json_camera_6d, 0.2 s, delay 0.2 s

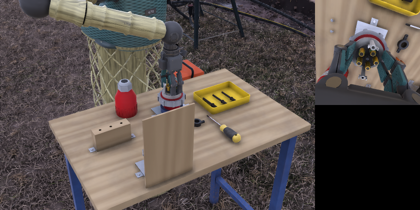R 57 -74 1565, 3 83 55, 48 47 -74, 64. Base. Camera 913, -2 -84 -54
{"arm": {"position": [0.057, -0.074, 1.565], "rotation": [0.877, -0.285, 0.388, 0.481, 0.471, -0.740], "gripper": 0.064}, "base": [0.000, 0.000, 0.000]}

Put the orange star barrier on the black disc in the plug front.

{"arm": {"position": [0.056, -0.109, 1.543], "rotation": [0.876, -0.285, 0.388, 0.481, 0.470, -0.740], "gripper": 0.064}, "base": [0.000, 0.000, 0.000]}
